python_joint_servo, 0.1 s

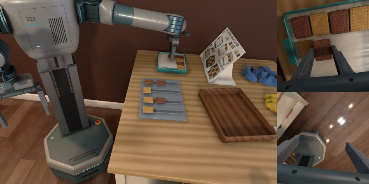R joints 87 40 -80 123 -87 98 -97, 495 -164 264, 0 0 -100, 0 -100 0, 128. L joints 82 52 114 86 94 67 94, 62 840 72, -7 5 -100, 82 -57 -9, 47. Torso joints 790. Base. Camera 1077 -31 774, -67 38 -64, 47 88 3
right.servo_j([1.520, 0.703, -1.388, 2.147, -1.523, 1.716, -1.698])
right.gripper.move(0.128)
left.servo_j([1.423, 0.916, 1.998, 1.507, 1.643, 1.170, 1.647])
left.gripper.move(0.047)
torso.move(0.790)
base.move(0.000, 0.000, 0.000)

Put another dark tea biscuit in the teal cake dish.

left.servo_j([1.394, 0.925, 2.051, 1.480, 1.642, 1.142, 1.659])
left.gripper.move(0.044)
